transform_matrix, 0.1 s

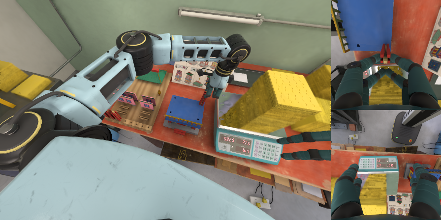R 302 -283 1195, 0 0 -100, -21 98 0, 112, tips 19 -66 131, 19 66 131, -19 66 131, -19 -66 131. L 511 -28 1050, -2 0 -100, 99 16 -2, 14, tips 19 14 131, 19 -16 131, -19 -6 128, -19 5 128. Base. Head 25 60. Camera 114 26 1477, 45 21 -87, 43 -91 0
right matrix: -0.977 -0.214 -0.001 0.302 -0.214 0.977 0.001 -0.283 0.001 0.002 -1.000 1.195; gripper: 0.112; thumb: 0.019 -0.066 0.131; index: 0.019 0.066 0.131; middle: -0.019 0.066 0.131; ring: -0.019 -0.066 0.131
left matrix: -0.159 0.987 -0.016 0.511 0.987 0.159 -0.003 -0.028 -0.001 -0.017 -1.000 1.050; gripper: 0.014; thumb: 0.019 0.014 0.131; index: 0.019 -0.016 0.131; middle: -0.019 -0.006 0.128; ring: -0.019 0.005 0.128
base: 0.000 0.000 0.000
head: 0.439 1.047

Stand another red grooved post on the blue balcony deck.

right matrix: -0.977 -0.214 -0.002 0.302 -0.214 0.977 0.000 -0.282 0.001 0.000 -1.000 1.195
left matrix: -0.159 0.987 -0.017 0.511 0.987 0.159 -0.005 -0.029 -0.002 -0.017 -1.000 1.050; gripper: 0.000; thumb: 0.019 0.010 0.130; index: 0.019 -0.010 0.129; middle: -0.019 -0.003 0.127; ring: -0.019 0.002 0.127
